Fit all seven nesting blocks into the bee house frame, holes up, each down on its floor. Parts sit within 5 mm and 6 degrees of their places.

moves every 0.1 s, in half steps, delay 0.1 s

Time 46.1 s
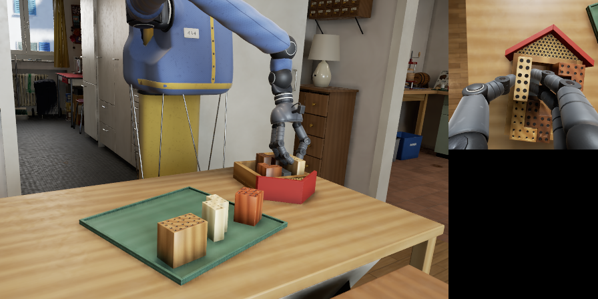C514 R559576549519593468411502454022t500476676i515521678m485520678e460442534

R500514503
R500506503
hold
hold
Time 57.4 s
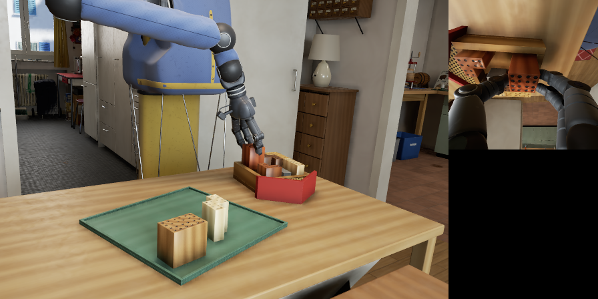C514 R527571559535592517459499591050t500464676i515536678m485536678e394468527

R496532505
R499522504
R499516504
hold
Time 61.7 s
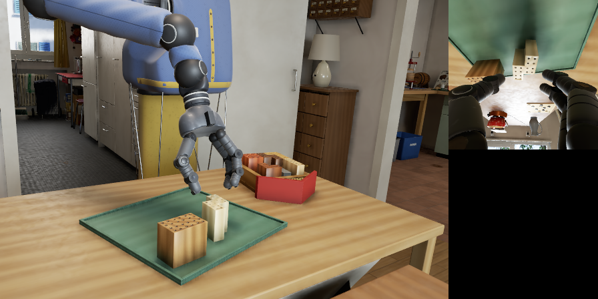C514 R498568458526589463583499556071t500452677i515547678m485546678e378467531

R502536504
R502546504
R500544503
R500538503
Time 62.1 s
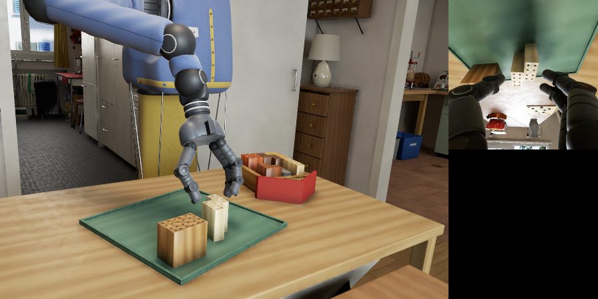C514 R499575458526589463583499556071t500452677i515547678m485546678e379470531

R500530503
R500516503
hold
hold
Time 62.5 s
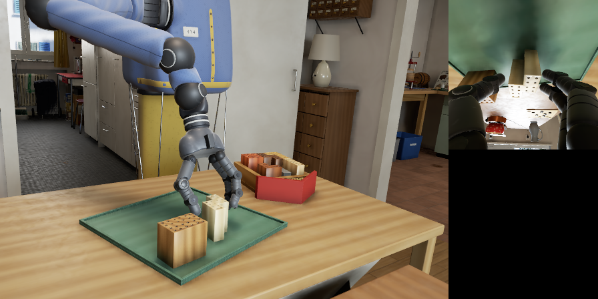C514 R499581458526589463583499556071t500452677i515547678m485546678e380473531

hold
hold
R500498503
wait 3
Rt500505500i500495500m500495500
hold
Rt500505500i500495500m500495500
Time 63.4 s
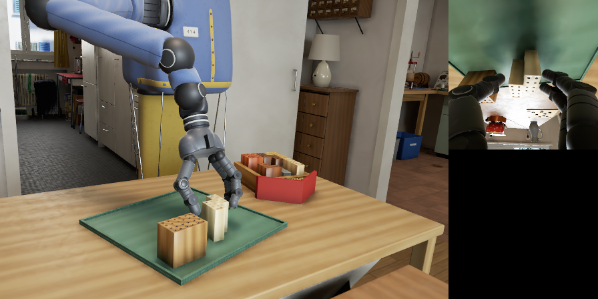C514 R499581458526589463583499556070t500453677i515546678m485545678e380473531

Rt500505500i500495500m500495500
Rt500505500i500495500m500495500
Rt500505500i500494500m500495500
Rt500505500i500494500m500495500
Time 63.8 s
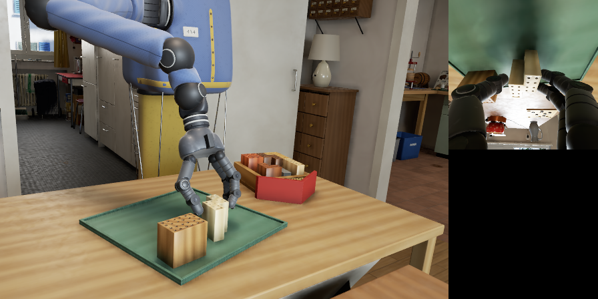C514 R499581458526589463583499556055t500461677i515539679m485538678e380473531

Rt500501500i500494500m500499500
Rt500504499i500497499m500497499
Rt500511497i500493498m500492498
Rt500517495i500489497m500488497
Rt500518495i500487497m500487497
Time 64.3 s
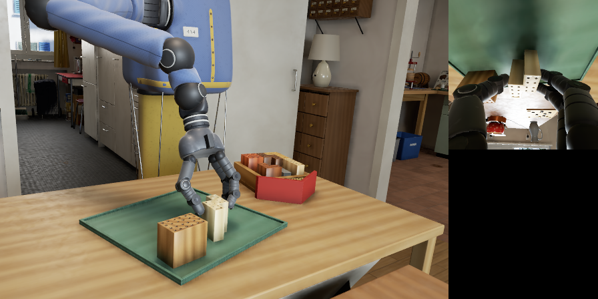C514 R499581458526589463583499556051t500463676i515536678m485536678e380473531

R500478503m500487497
R500444503t500517496e497468498
R500410503i500487497
R502388504
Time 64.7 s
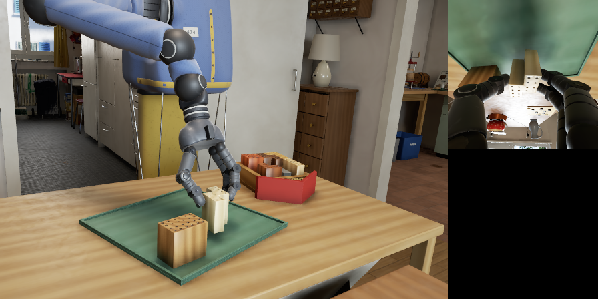C514 R498571458526589463583499556050t500464676i515536678m485536678e378468531

R514396524500490500500
R535424556499476502500
R551458584499464502500e500476500
R561482597502456501500
